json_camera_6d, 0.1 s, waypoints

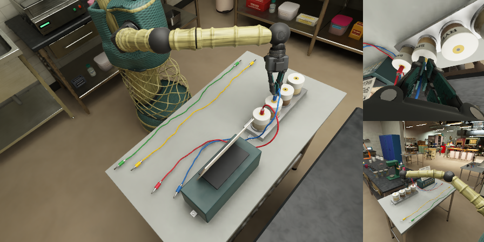R 411 -139 1033, 11 89 43, 99 -7 -12, 7. Camera 968, -15 -59 -79
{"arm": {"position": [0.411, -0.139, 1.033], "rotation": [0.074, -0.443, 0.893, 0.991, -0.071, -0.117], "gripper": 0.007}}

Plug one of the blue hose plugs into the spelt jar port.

{"arm": {"position": [0.413, -0.131, 1.044], "rotation": [0.075, -0.442, 0.894, 0.991, -0.070, -0.117], "gripper": 0.000}}
